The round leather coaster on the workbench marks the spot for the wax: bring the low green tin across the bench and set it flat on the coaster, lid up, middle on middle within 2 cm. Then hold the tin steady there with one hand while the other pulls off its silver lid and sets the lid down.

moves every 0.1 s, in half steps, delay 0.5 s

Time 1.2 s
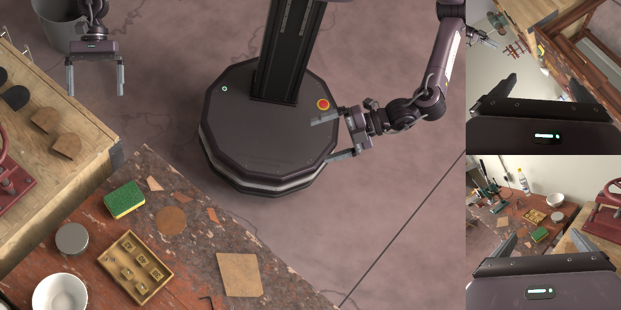C567 R440884444501549413401511505110e448788549 L582905434409535479538555426110e673867517

R486506421511510501500 L502498501403538478500
R486506421512512504500 L502498501403536478500
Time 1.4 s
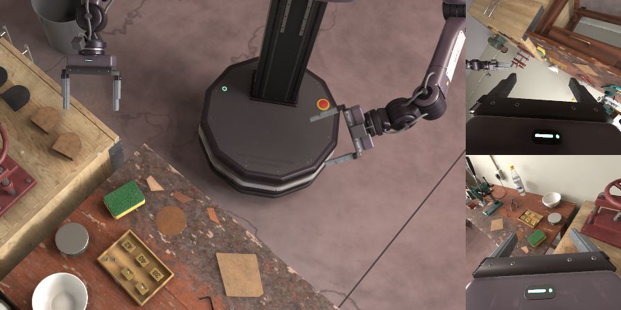C567 R439884437498552415401510509110e446792547 L582905434409535479533530410110e676865515

R484506420512512504500 L504500502401536479500e516482486
R486504421513510502500 L504500502401538479500
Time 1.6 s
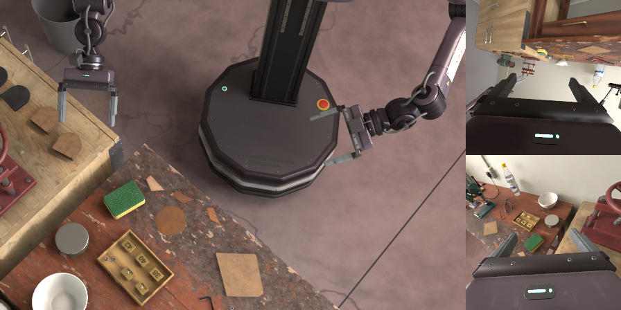C567 R437885427494556417401509514110e444797543 L582905434409535479520492402110e679862514

R486504421513510502500e509560420 L502498501403538478500
R486504421512512504500 L502498501403538478500
